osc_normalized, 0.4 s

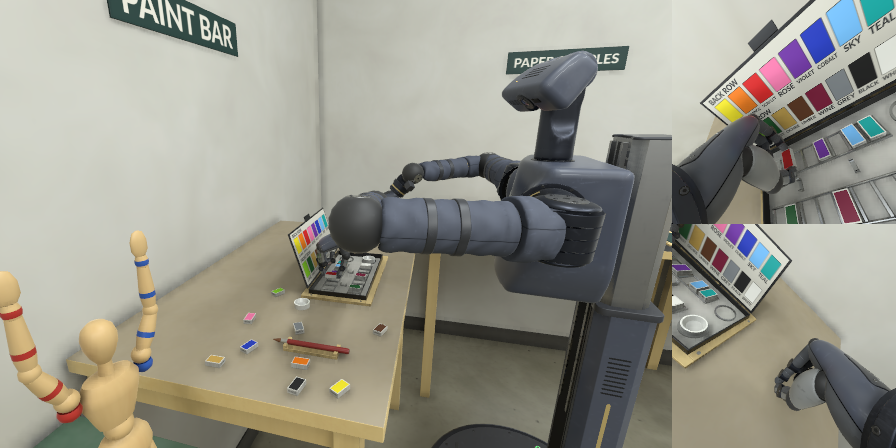R 495 -313 66, 5 2 -100, 97 25 5, 0, tips 14 38 123, 19 49 125, 6 44 68, -10 41 61, -21 40 55. L 538 46 41, 5 1 -100, -98 -21 -5, 15, tips 15 -26 124, 15 -67 125, 7 -45 64, -10 -42 58, -21 -42 52. Camera 226 866 433, 33 -90 -28, -94 -34 -1

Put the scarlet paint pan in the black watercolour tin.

[0.000, 0.000, 0.000, 0.000, 0.000, 0.000, 1.00, 0.005, 0.006, 0.000, 0.000, 0.000, 0.000, 0.000, 0.000, 0.000, 0.000, 0.000, 0.000, 0.000, 0.000, 0.000, 0.014, -0.012, -0.032, -0.003, -0.010, 0.059, 0.99, 0.000, 0.000, 0.000, 0.000, 0.000, 0.000, 0.000, 0.000, 0.000, 0.000, 0.000, 0.000, 0.000, 0.000, 0.000]
